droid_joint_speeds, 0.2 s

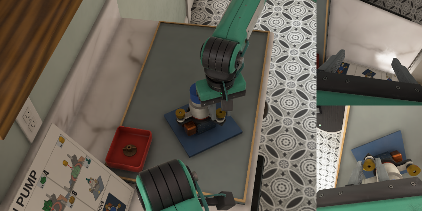R joints 91 48 -91 119 -89 89 -39, 497 -190 111, -1 0 -100, 94 34 -1, 30. L joints 93 41 -78 103 -85 103 -117, 574 184 210, 0 0 -100, 0 100 0, 110. Torso joints 684. Base. Camera 495 464 980, 15 -60 -78, -99 -11 -10

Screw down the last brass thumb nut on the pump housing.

[-0.04, 0.01, 0.05, 0.02, -0.05, 0.03, -2.26, 0.73, 0.00, 0.00, 0.00, 0.00, 0.00, 0.00, 0.00, 0.00, 0.000, 0.000, 0.000, 0.00]
